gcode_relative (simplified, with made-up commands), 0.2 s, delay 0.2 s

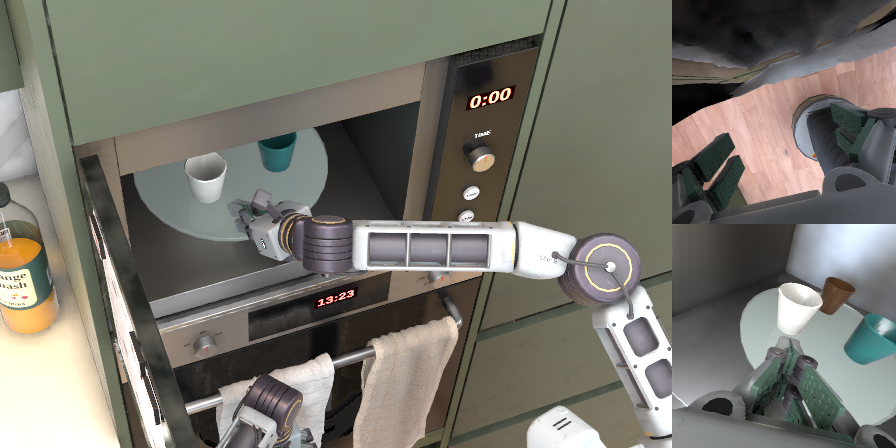R 695 222 1398, 80 30 -52, 35 -94 -1, 0. L 450 257 993, 0 0 -100, 0 -100 0, 112. Camera -393 569 2807, 57 -27 -78, -37 -93 5

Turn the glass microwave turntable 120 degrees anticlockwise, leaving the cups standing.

T1 G91 G1 X10.0 Y-39.0 Z0.1 A0.5 B0.1 C-5.7 S0.1
T2 G91 G1 X-0.1 Y0.1 Z0.0
